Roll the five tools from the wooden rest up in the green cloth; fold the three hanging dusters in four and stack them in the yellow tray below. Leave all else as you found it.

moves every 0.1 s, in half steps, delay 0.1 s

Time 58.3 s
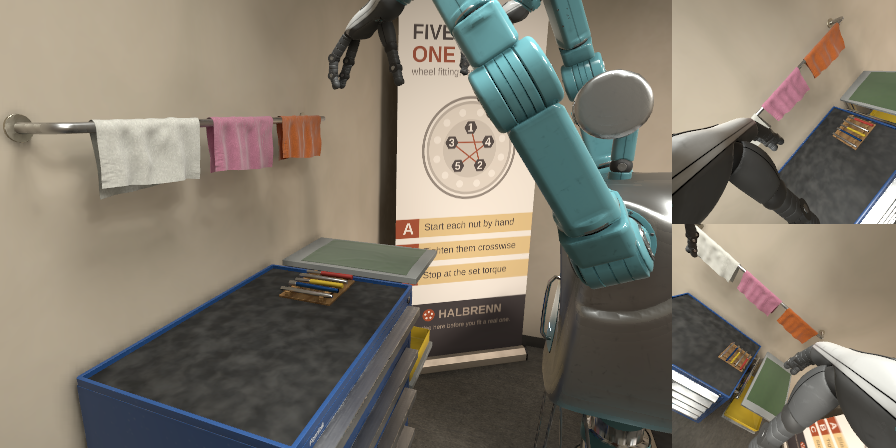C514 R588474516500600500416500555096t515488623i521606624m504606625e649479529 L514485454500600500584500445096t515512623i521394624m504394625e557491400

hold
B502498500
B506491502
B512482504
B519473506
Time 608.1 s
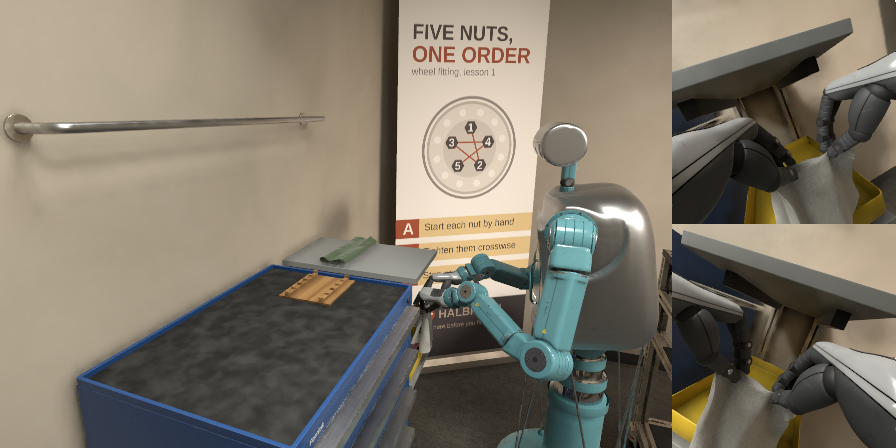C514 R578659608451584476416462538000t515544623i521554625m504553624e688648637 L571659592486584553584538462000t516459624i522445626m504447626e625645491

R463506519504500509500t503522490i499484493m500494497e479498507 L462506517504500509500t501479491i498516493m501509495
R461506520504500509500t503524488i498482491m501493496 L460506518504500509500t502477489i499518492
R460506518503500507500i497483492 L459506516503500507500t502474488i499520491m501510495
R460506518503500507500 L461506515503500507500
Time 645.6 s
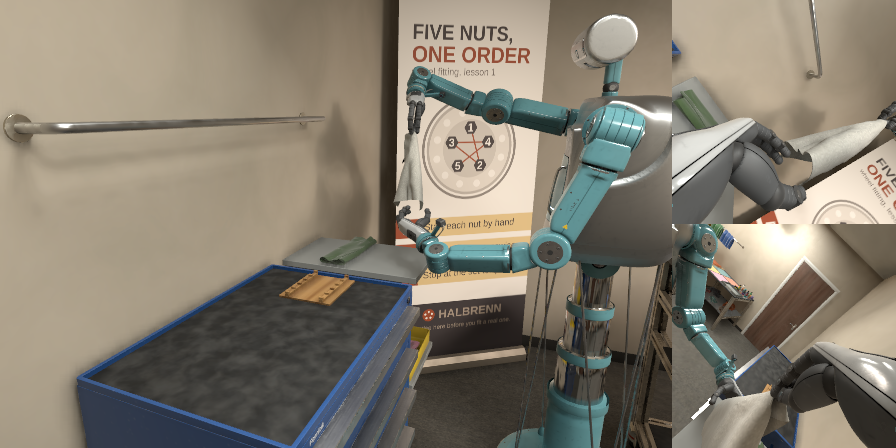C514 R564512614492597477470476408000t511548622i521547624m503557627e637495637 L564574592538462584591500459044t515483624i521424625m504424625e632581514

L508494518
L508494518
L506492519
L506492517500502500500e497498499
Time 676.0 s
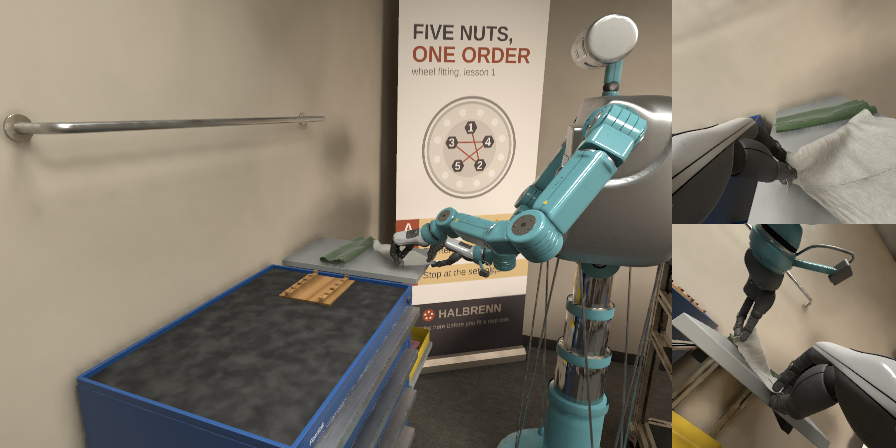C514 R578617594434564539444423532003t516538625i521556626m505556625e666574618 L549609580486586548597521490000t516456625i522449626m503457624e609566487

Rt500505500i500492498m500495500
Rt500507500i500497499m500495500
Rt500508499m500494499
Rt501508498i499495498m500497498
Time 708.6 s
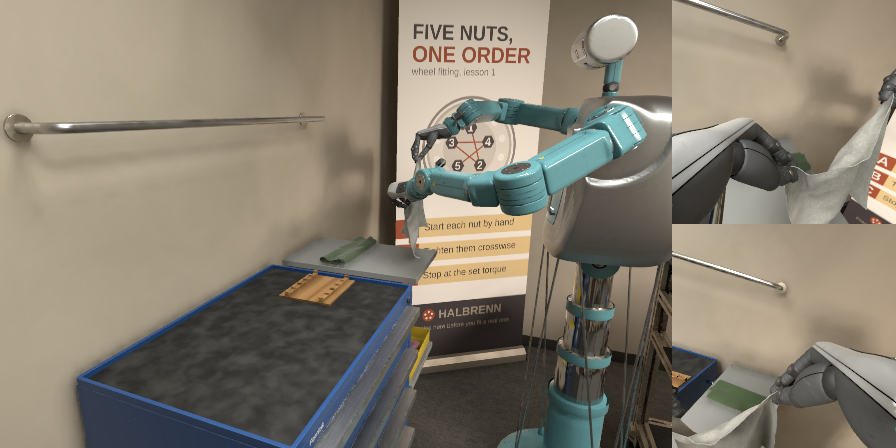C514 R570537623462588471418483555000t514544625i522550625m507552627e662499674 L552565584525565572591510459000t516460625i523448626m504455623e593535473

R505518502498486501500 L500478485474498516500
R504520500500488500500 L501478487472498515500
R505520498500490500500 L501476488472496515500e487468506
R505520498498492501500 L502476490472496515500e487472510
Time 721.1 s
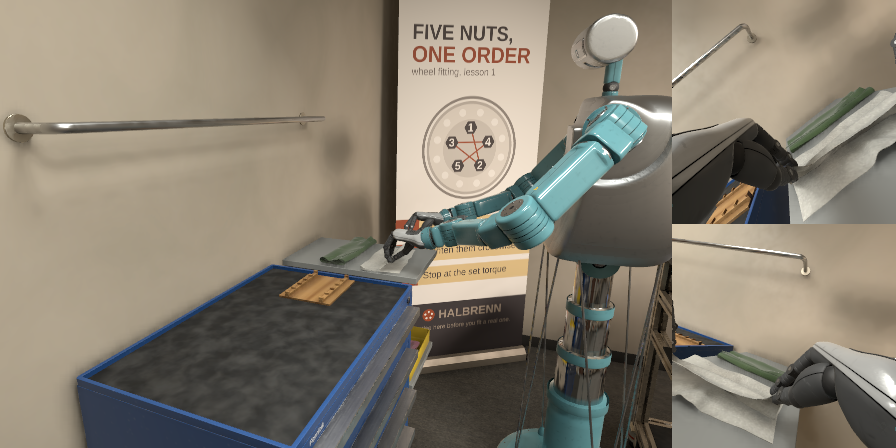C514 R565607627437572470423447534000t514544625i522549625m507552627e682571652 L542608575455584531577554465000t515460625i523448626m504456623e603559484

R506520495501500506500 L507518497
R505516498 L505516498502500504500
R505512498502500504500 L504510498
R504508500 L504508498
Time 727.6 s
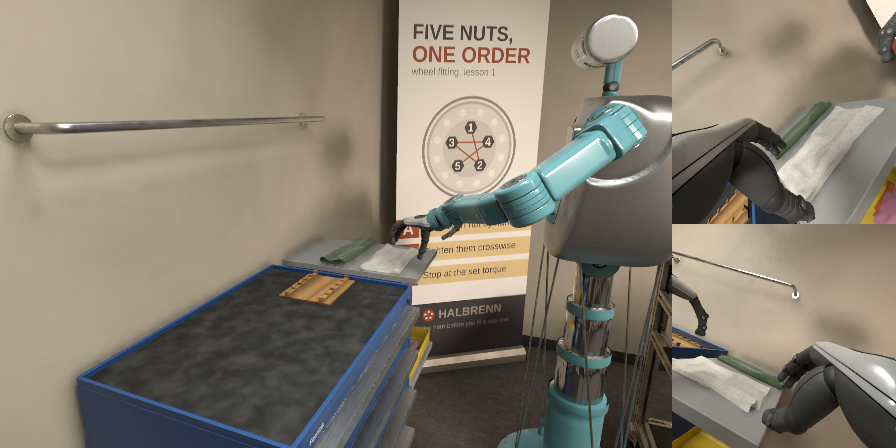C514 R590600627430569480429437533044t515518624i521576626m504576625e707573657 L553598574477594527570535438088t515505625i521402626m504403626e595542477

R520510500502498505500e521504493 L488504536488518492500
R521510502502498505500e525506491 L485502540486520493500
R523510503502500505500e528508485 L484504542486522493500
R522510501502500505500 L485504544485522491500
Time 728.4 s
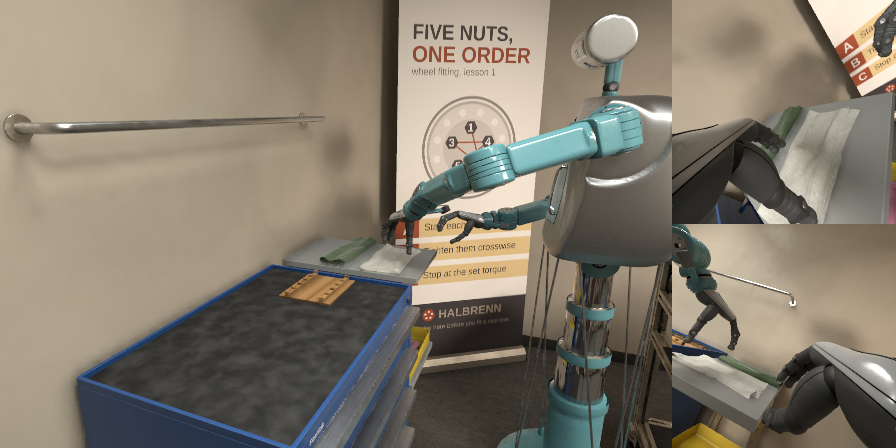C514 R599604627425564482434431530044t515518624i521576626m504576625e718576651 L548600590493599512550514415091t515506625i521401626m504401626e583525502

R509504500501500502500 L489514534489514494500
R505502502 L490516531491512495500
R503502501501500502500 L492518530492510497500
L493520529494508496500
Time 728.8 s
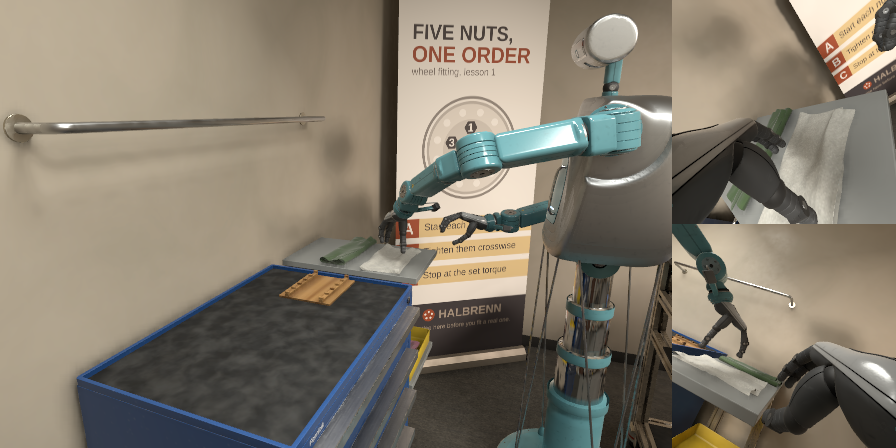C514 R600605628425564483434430529044t515518624i521576626m504576625e719576650 L546603597497600505542506409091t515506625i521401626m504401626e584525515

L494520527494508496500
L496520520495506498500
L498520514496506500500
L498518510497504499500
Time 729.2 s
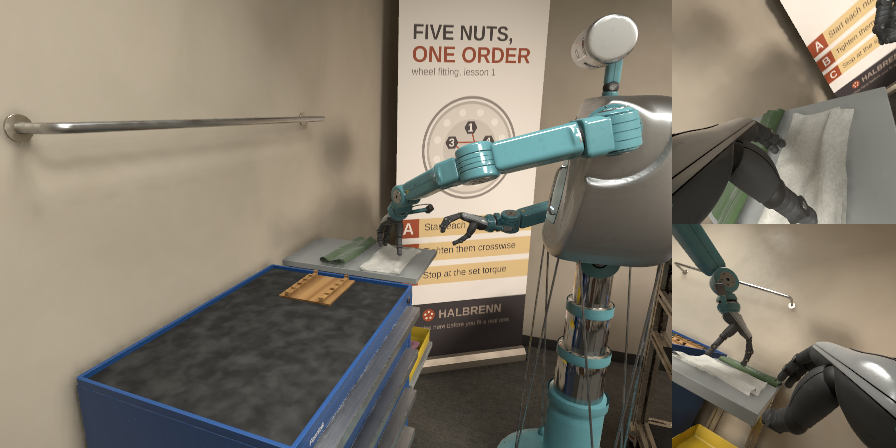C514 R600605628424563483435430529044t515518624i521576626m504576625e720576650 L545607602500600501537501407091t515506625i521401626m504401626e586531523

L499518507
L499518503
L501516502
L500514500
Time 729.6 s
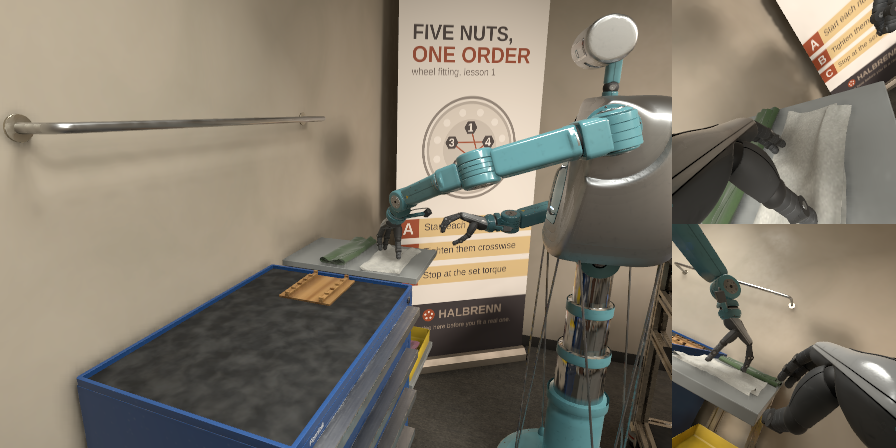C514 R600605628424563483435430529044t515518624i521576626m504576625e720576650 L545611603500600500536500407091t515506625i521401626m504401626e588534525

L500512500
L500508500
L500504500t500498500i500501500m500501500
Lt500494501i500504501m500502500
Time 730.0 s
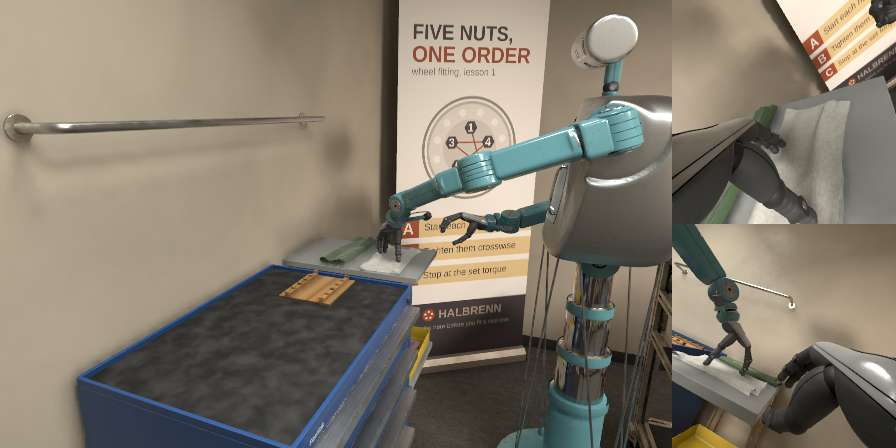C514 R600605628424563483435430529044t515518624i521576626m504576625e720576650 L545613603500600500536500407091t515506625i521401626m504401626e589536526

Lt500492502i500505501m500503500
Lt500494501
Lt500498500i500501500
hold
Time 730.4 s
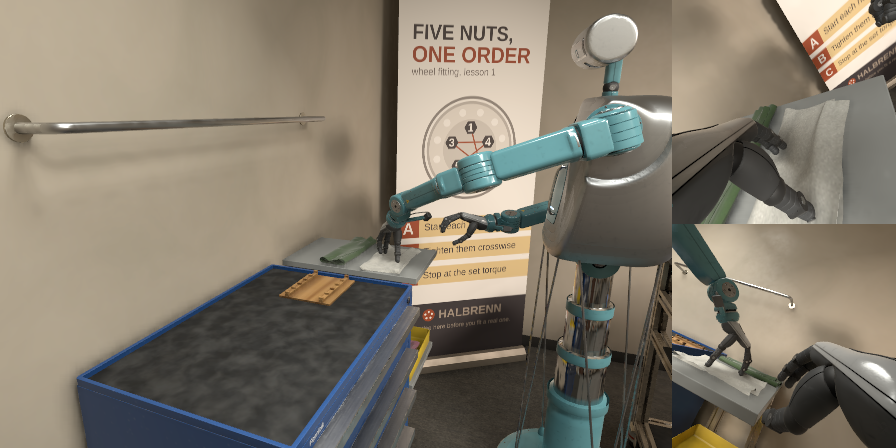C514 R600605628424563483435430529044t515518624i521576626m504576625e720576650 L545613603500600500536500407079t515499626i521406627m504403626e589536526

L500502500t500503499
Li500499499
L500504500t500503499i500499499
L500504500
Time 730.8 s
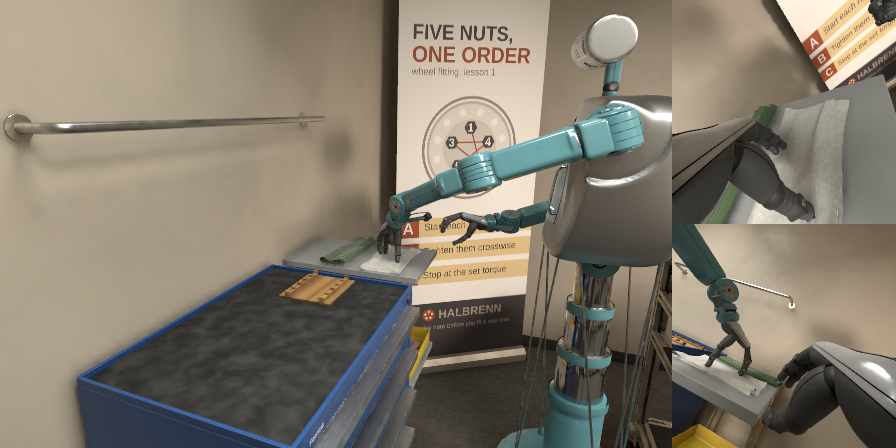C514 R600605628424563483435430529044t515518624i521576626m504576625e720576650 L545613603500600500536500407082t515501625i521405626m504403626e589536526

L500506500
hold
L500506500
hold
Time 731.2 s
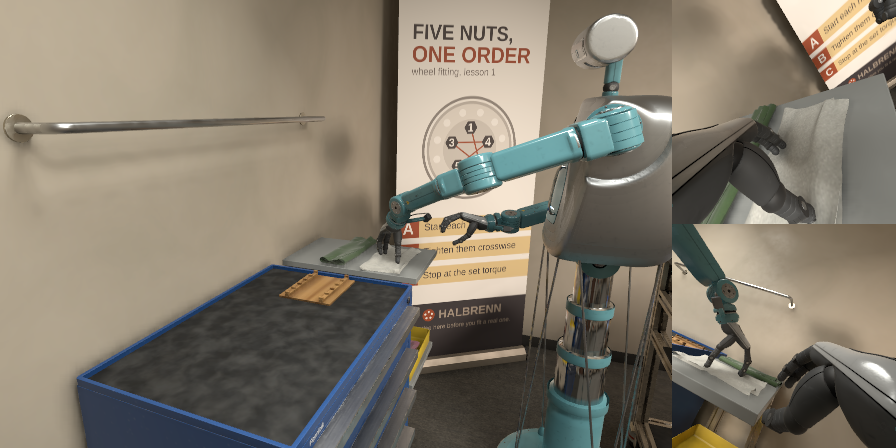C514 R600605628424563483435430529044t515518624i521576626m504576625e720576650 L545614603500600500536500407084t515502625i521404626m504404625e590537527

hold
hold
L501504497497498499500
L502504499497494499500
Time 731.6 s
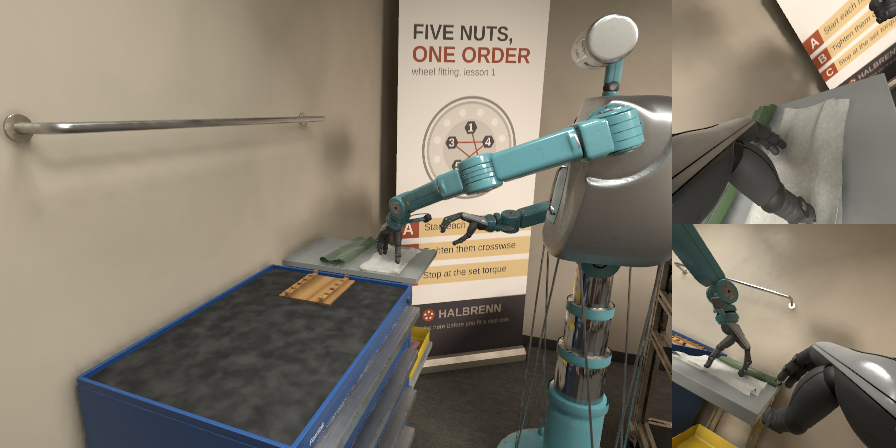C514 R600605628424563483435430529044t515518624i521576626m504576625e720576650 L545614603500600500536500407084t515503625i521404626m504404625e589536527

L502504499497490499500
L504504498500486500500
L505504498500480500500
L507504497497474499500m500501500
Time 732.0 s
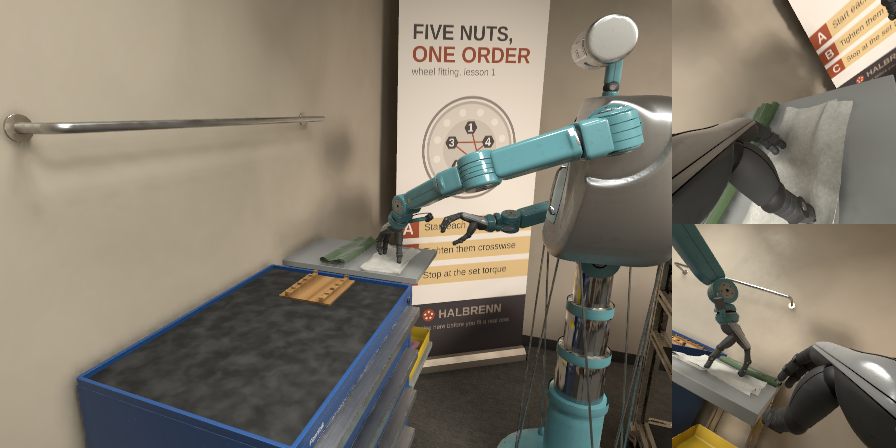C514 R600605628424563483435430529044t515518624i521576626m504576625e720576650 L545614603499600501546501411084t515503625i521404626m504403625e588534526

L510504498497472499500
L512506497499472498500
L514504496499470498500
L513504494499470498500
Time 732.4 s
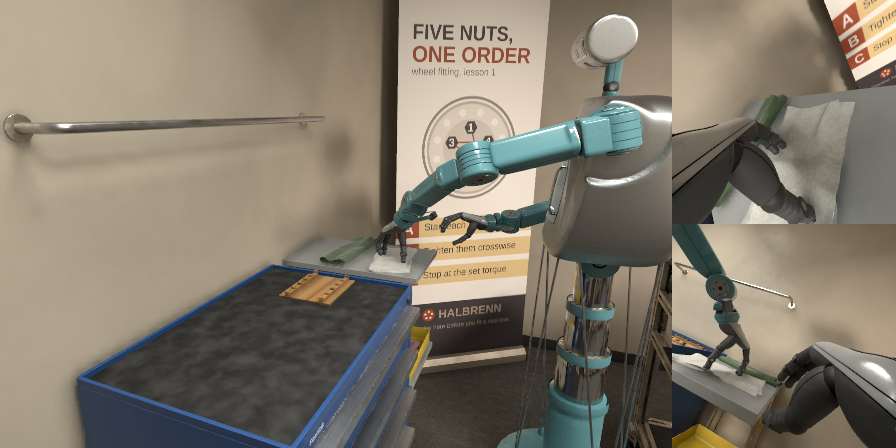C514 R600605628424563483435430529044t515518624i521576626m504576625e720576650 L547614603500600500563500422084t515503625i521404626m504403625e587529526

L513504494500470500500
L514506496500470500500
L514506496497470499500
L512506497499472498500
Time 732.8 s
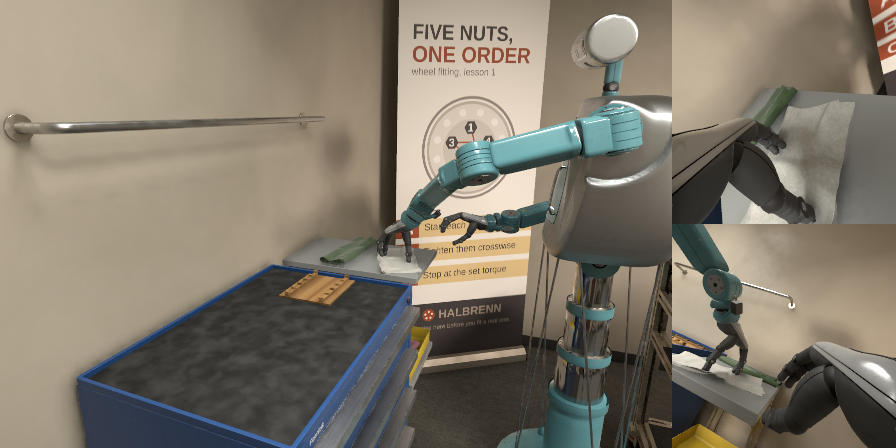C514 R600605628424563483435430529044t515518624i521576626m504576625e720576650 L550614602500600500578500437084t514503625i521404626m504403625e587530526

L510506498500478500500
hold
hold
hold
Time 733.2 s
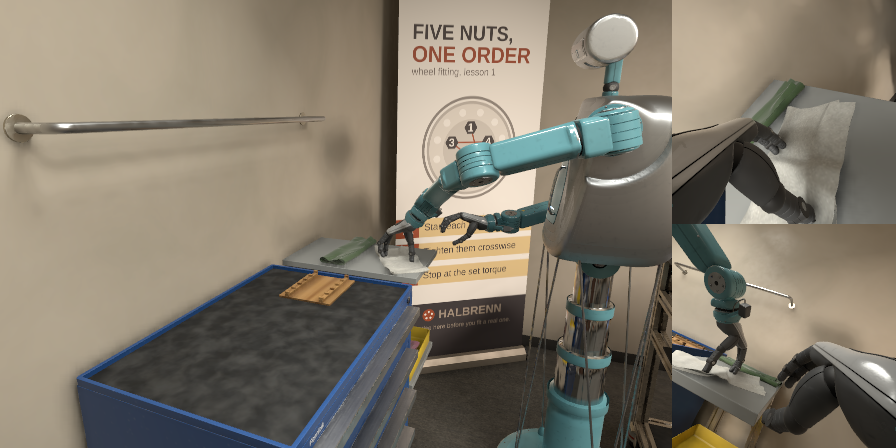C514 R600605628424563483435430529044t515518624i521576626m504576625e720576650 L551614602499600500584501445084t514503625i521404626m504403625e587531526

L504506498499492498500
L508506499499482498500
L510506498500474500500
L510506498500470500500
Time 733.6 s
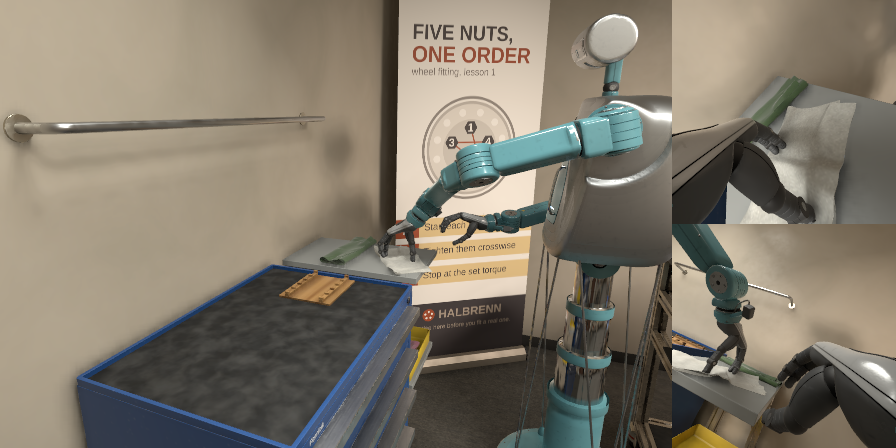C514 R600605628424563483435430529044t515518624i521576626m504576625e720576650 L552614602499600500589501454084t514503625i521404626m504403625e588532527

L508504499499470498500
L508506499499472498500
L506506499500472500500
L506506499500470500500
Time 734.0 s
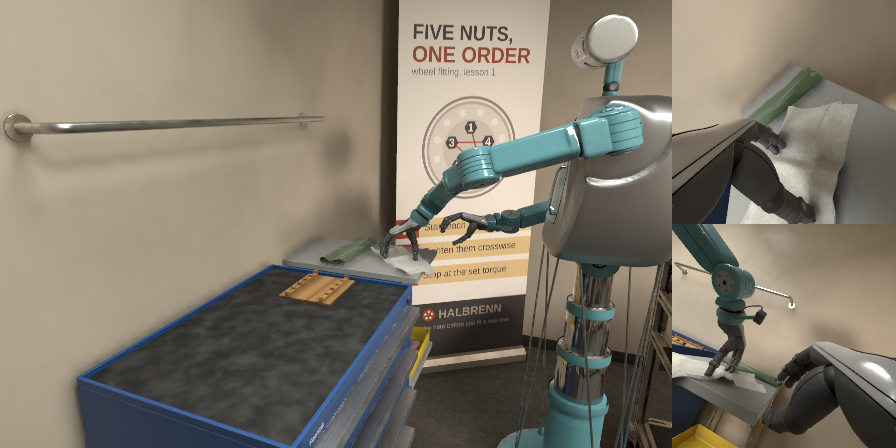C514 R600605628424563483435430529044t515518624i521576626m504576625e720576650 L553614602499600500596501474084t514503625i521404626m504403625e590533530

L504506500499470498500
L503506503499470498500
L503504501498470501500
L503504501500470500500
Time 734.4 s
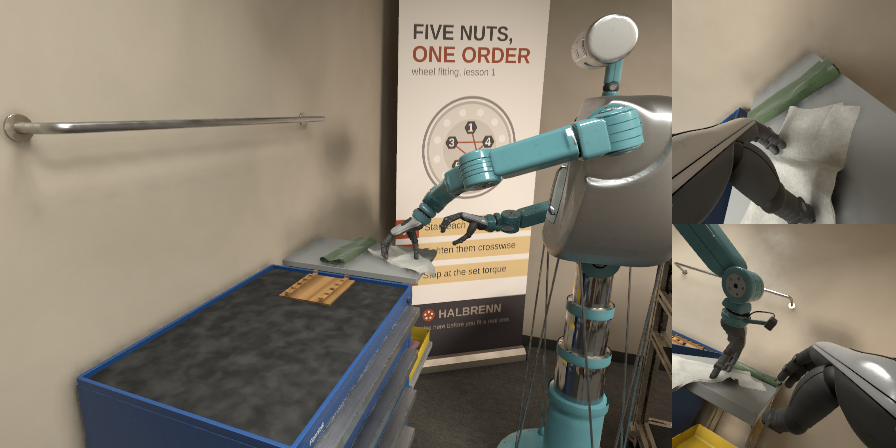C514 R600605628424563483435430529044t515518624i521576626m504576625e720576650 L554614602499600500600501495084t514503625i521404626m504404625e592535535

L503506501500472500500
L501506502499470498500
L501506502499470498500
L502504504500470500500
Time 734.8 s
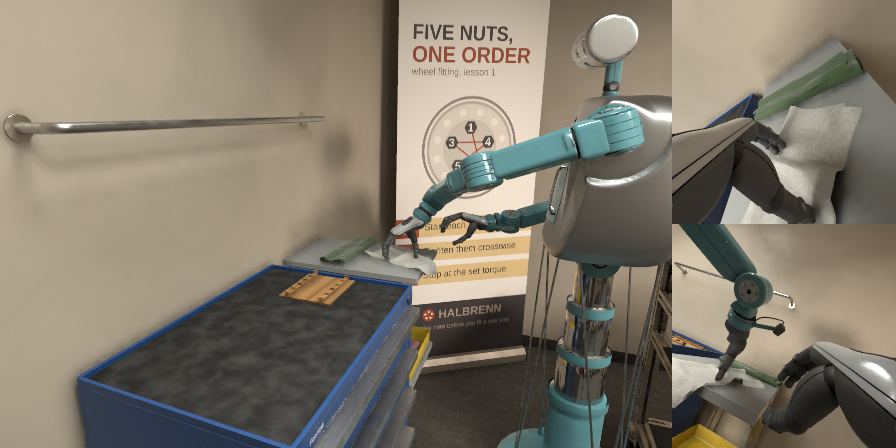C514 R600605628424563483435430529044t515518624i521576626m504576625e720576650 L554614602500600500599500516084t514503625i521404626m505404625e596537541

L501504502500472500500
L501506502500472500500
L501506502500474500500
L503504501500478500500
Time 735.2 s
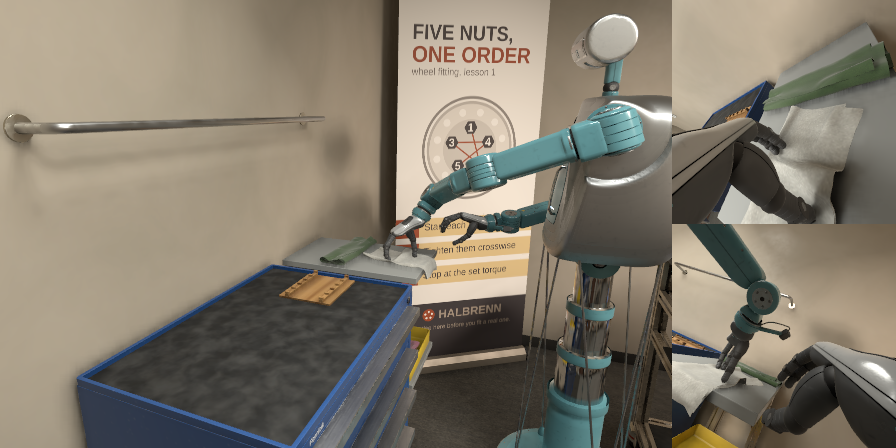C514 R600605628424563483435430529044t515518624i521576626m504576625e720576650 L554614603499600500594501535084t514503625i521404626m505404625e602539548

L502504499500486500500
hold
hold
hold
hold
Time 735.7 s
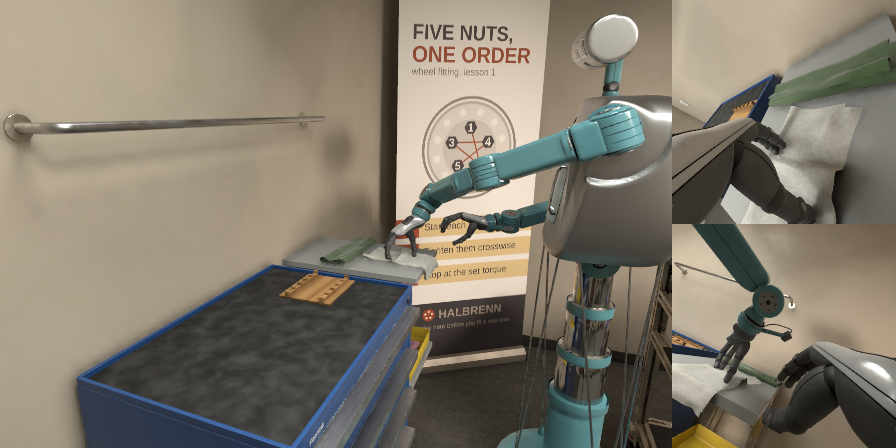C514 R600605628424563483435430529044t515518624i521576626m504576625e720576650 L554614603499600500592501540084t514503625i521404626m504404625e603539550

hold
L498504501
hold
L497504503
L495504504
L493504503
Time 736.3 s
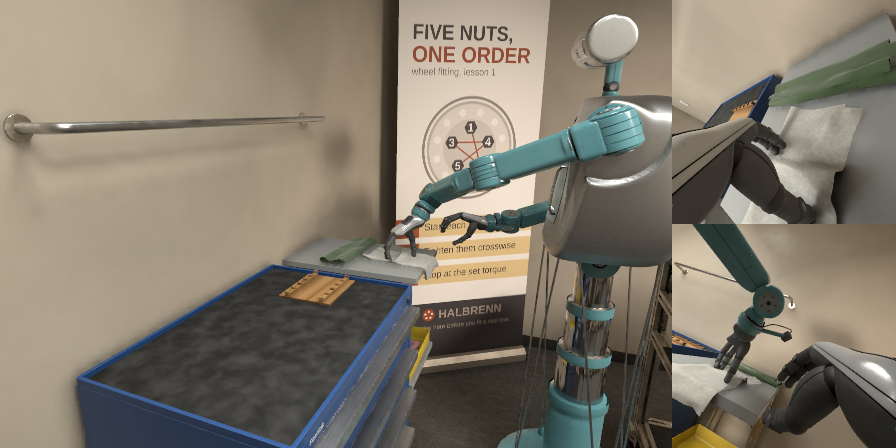C514 R600605628424563483435430529044t515518624i521576626m504576625e720576650 L553614603499600500592501540084t514503624i521404626m504405625e605539552

L493504503
L495504502
L495504502
hold
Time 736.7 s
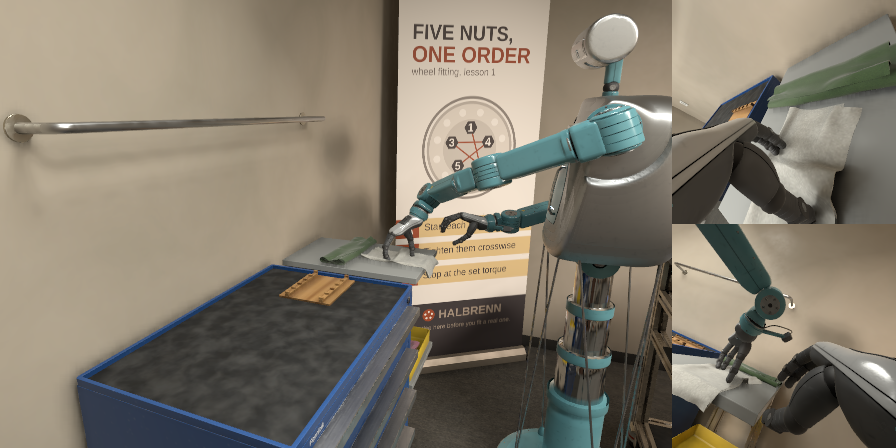C514 R600605628424563483435430529044t515518624i521576626m504576625e720576650 L552614604499600500592501540084t514503624i521404626m504405625e607539554

hold
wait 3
L500502500
L500498500
L500490500
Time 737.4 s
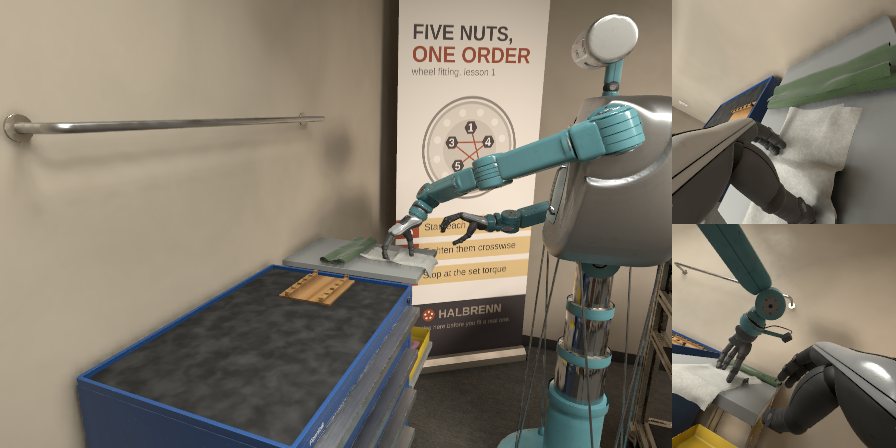C514 R600605628424563483435430529044t515518624i521576626m504576625e720576650 L552614604499600500592501540084t514503624i521404626m504405625e607539554

L500482500
R499500498 L502474495501502502500t500502500i500497500m500497500e473500470
R499500494t500498500i500502500m500502500 L506472493502506504500t500498500i500502500m500503500e467506456
R498502490501500502500t500492500i500508500m500508500 L507472486502510510500t500496500i500504500m500505500
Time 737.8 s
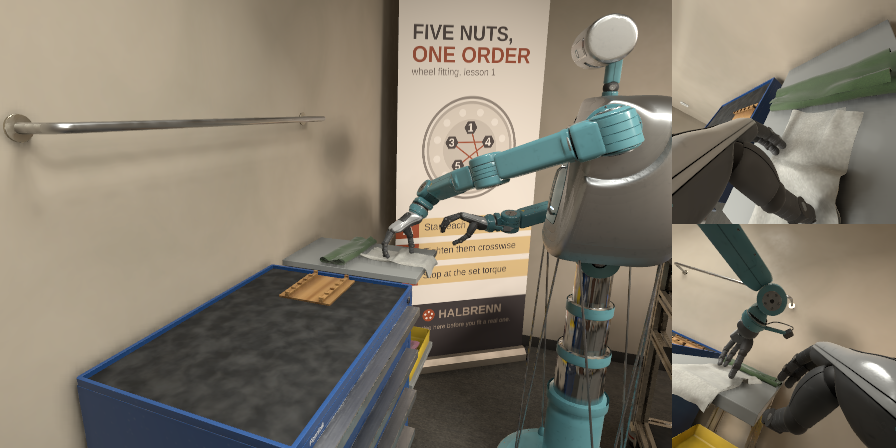C514 R600605627424563483435430529044t515518624i521576626m504576625e719576650 L552610604499600500592501539086t515504625i521403626m504403625e601539548

R499504487502500504500t500488500i500512500m500512500 L510474482502516514500t500496500m500505500
R498506486502502504500 L515476476504520518500t500496500i500504500m500505500
R498506481503502503500 L520480471505524520500t500496500i500504500
R497504479504502505500 L521482469505526520500i500504500
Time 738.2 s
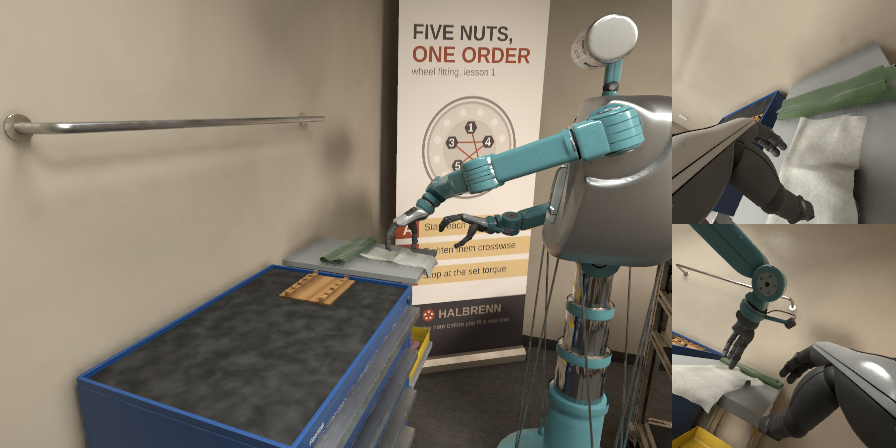C514 R600606625423562484436428529066t515507624i521587626m504587625e719578647 L554604600487599504595512528075t515499625i521408626m504410625e593538533

R496504477502502505500 L521484469505528522500t500501500i500499500
R495506480502502505500 L524484470505528522500t500495500i500503500m500503500
R495508480504500505500 L524486470505528522500t500499500i500501500m500501500
R495508478504500505500 L524492471508528523500t500497500i500502500m500501500
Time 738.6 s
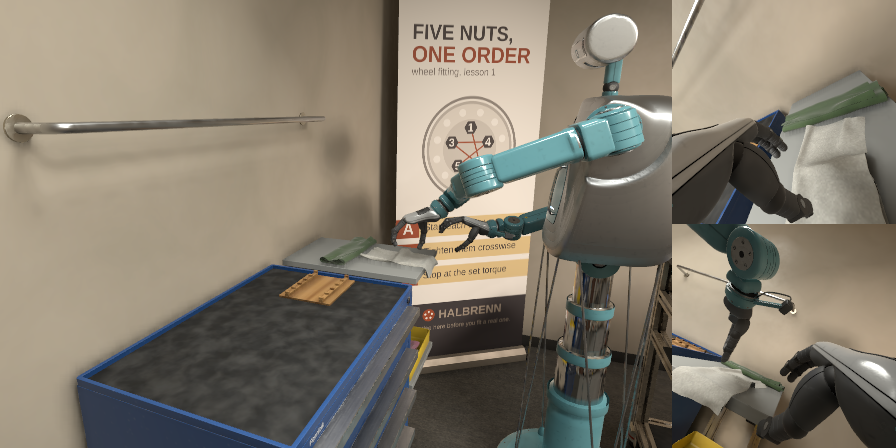C514 R599607620421559486440425528068t515506624i521588626m504588625e717579643 L558600593472595512596527509069t515496625i521411626m504412625e588537520

R493508479502502505500 L525498473508526523500t500491500i500506500m500502500e491498451
R489510476502502504500 L527508477510526522500t500500499i500499500m500499500e496504458
R487512477503500503500 L528514479513526523500t500501500i500499500e501512462
R487512475503500503500 L530522480514526522500e507520466
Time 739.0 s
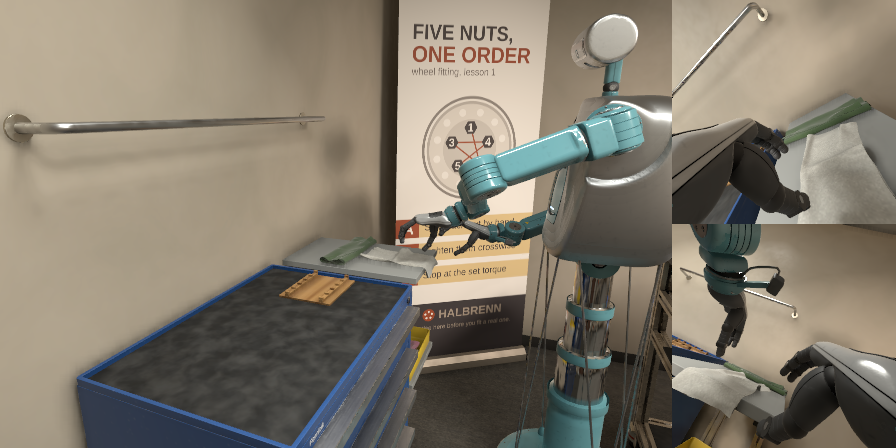C514 R597609616419557488442423526068t515506624i521588626m504588625e714581640 L563600588460588525590543493063t515491624i521414626m504413625e587538510

R485512476502500504500 L531528482514524522500e511526471
R485512476502502504500 L530530484516524521500t500501500
R485514476502502504500 L531532486516526521500e517538470
R484514474502500504500 L530530484517526523500e524544465
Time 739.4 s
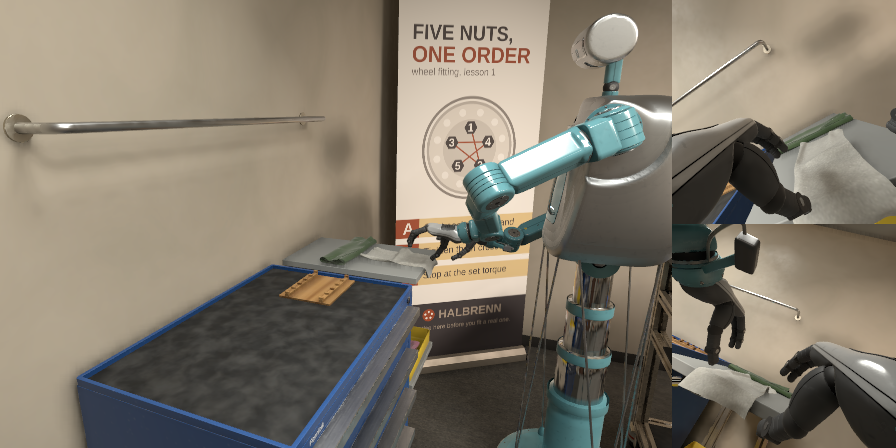C514 R594611611417555490445421525068t515506624i521588626m504588625e709583637 L569605585453577542580558483068t515494625i521412626m504412625e590544504

R482514475503500503500 L530530484515524524500e528546465
R481514478502500504500 L525530487514522522500e530544469
R483516477502500504500 L519530489513520518500e529540476
R479516479 L514530492512518517500e528536485
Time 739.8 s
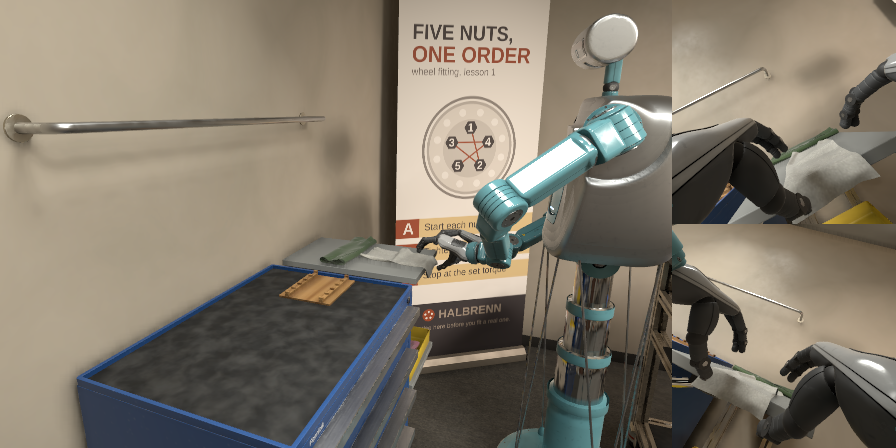C514 R590614605415553491447419524068t515506624i521588626m504588625e703584633 L575611583450564558566572477068t515495625i521412626m504412625e596554497

R478518479 L507530497511514515500e525530497
R477518484 L498528501508510512500e520526506
R476516487 L491526504506508508500e518522510
R474512492 L487522506503506507500e515518509
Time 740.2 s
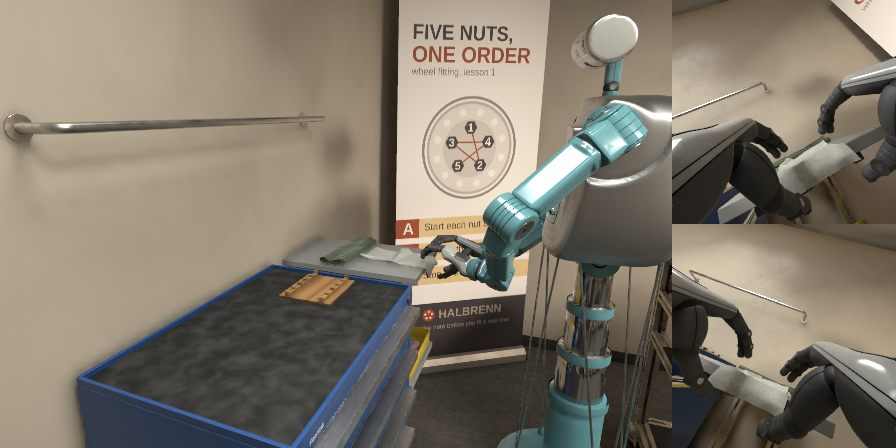C514 R585618601415552491447418524068t515506624i521588626m504588625e696583629 L576617582450555567556580476068t515495625i521412626m504412625e600560498

R475510498 L484516507e510514508
R475506503 L479508507501500502500
R475504507 L478506510
R475502509 L476502511
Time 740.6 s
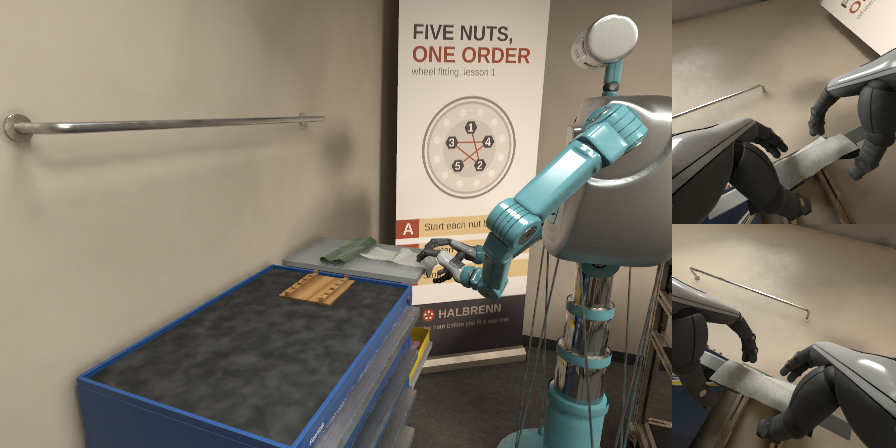C514 R580620601415552491447418524068t515506624i521588626m504588625e690583628 L572620584450553569553581476068t515495625i521412626m504412625e602562500

R478502510 L476500511
R480500509 L479500507500500500500
R484500507 L483500506
R489500505 L489500505
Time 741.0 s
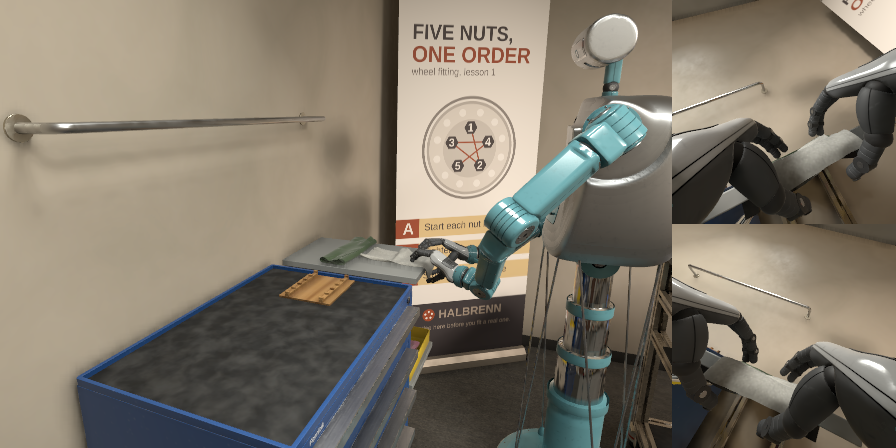C514 R575620603415552491447418524068t515506624i521588626m504588625e686582628 L568620586450552569553582476068t515495625i521412626m504412625e601561502

R495500502 L494500505
hold
R498500501
hold
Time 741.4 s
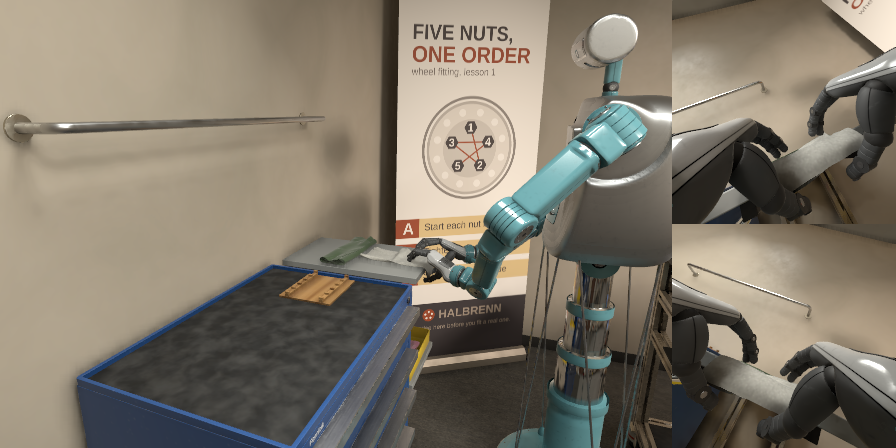C514 R574620604415552491447418524068t515506624i521588626m504588625e685581628 L566620587450552569553582476068t515495625i521412626m504412625e601561502

hold
R500502504 L498500501
R501502506t500502500i500498500m500498500 L496498502t500498500i500502500m500502500
R502502504t500505500m500499500 Lt500497500m500501500
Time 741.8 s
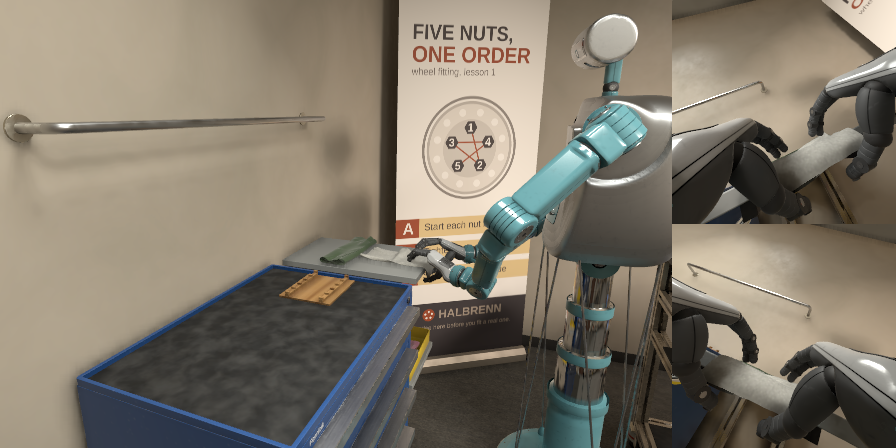C514 R574620604415552491447418524068t515506624i521588626m504588625e685581628 L566620587450553569553582476068t515495625i521412626m504412625e601561503

R504498498t500503500m500498500 L502498499t500499500i500501500m500502500
R505498498t500503500i500499500 L505498498t500499500m500501500
R505498498t500508500i500494500m500496500 L507498497t501492500i500505500m500503500
R505498498t500503500i500496500m500495500 L505498498t500499500i500501500m500502500
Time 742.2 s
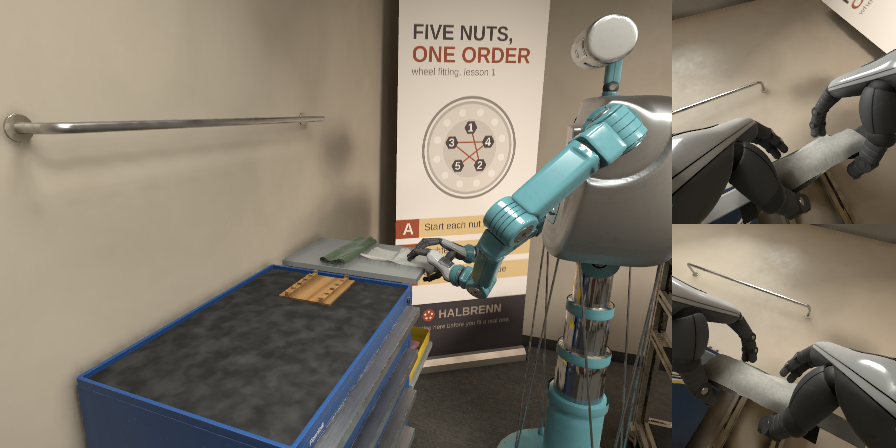C514 R575620604415552491447418524062t515509624i521586626m504586625e686581628 L567620587450552569553582476064t515493625i521414626m504413625e601561502

R505498498t500504500i500495500m500495500 L505498498t500496500i500504500m500505500
R505498498i500496500m500495500 L505496498t500496500i500504500m500505500
R505498498t500505500m500499500 L507496497t500496500m500505500
R507498497t501514498i500491499m500496499 L507498497t500496500i500505500m500505500
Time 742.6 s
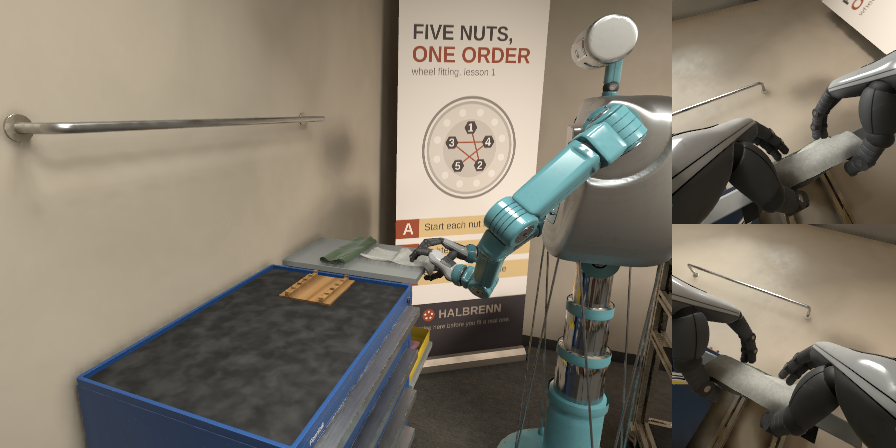C514 R576619604415552491447418524051t515514624i521580626m504580625e688582629 L568619586450553569553581476054t515487625i521419626m504419625e601561501

R508498499t500503500i500496500m500496500 L507498497t500496500i500505500m500505500
R508498499t500501500i500496500m500495500 L507498497i500505500m500505500
R505498498t499500501i500497501m500496501 L505498498t500496500i500506500m500505500
R505496496i500497500m500496500 L505498498t500496500i500505500m500505500
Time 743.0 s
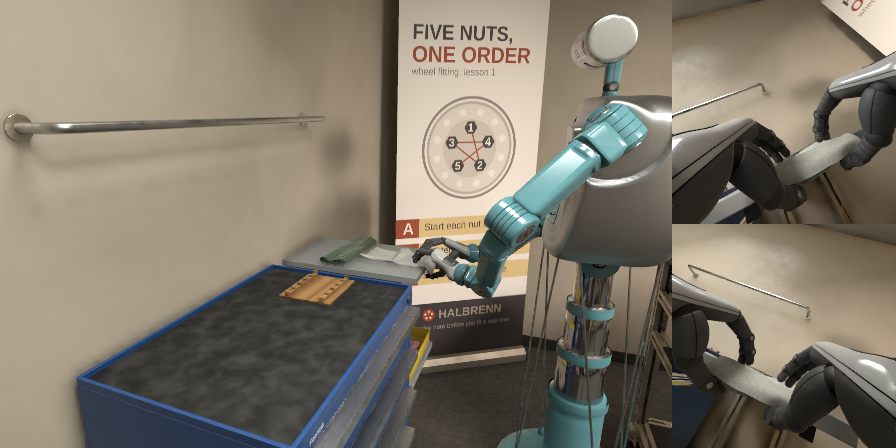C514 R577619603415552491447418524041t515520624i521574625m504576625e689582629 L569619585450553569553581476044t515483625i521424626m504424625e601561500

R505496498t500504500i500495500m500495500 L504498498t500496500i500506500m500505500
R505498498t500503500m500495500 L504498498t500495500m500504500
R504498498t500505500i500495500m500495500 L505498498t500495500i500505500m500505500
R504498498m500495500 L505496498t500495500
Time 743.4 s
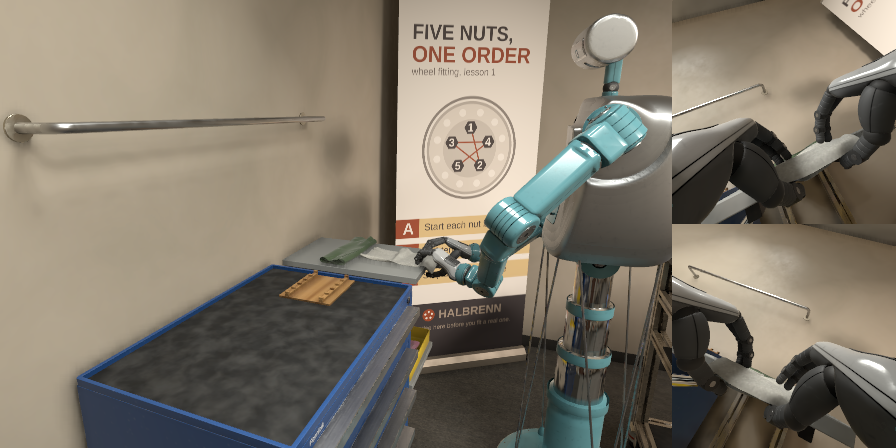C514 R578618603415552491447418524032t515524624i521569626m504571625e691583629 L570618585450553569553582476033t515478625i521431626m504430625e601561499

R505498498t500506499i500495499m500498500 L505496498t500495500i500505500m500505500
R505498498t501514496i499490497m500495498 L504498498t500495500
R505496498t500504500i500495500m500496500 L505498498t500494499i500505499m500502500
R505496498 L505498498t501484495i500511496m500505498
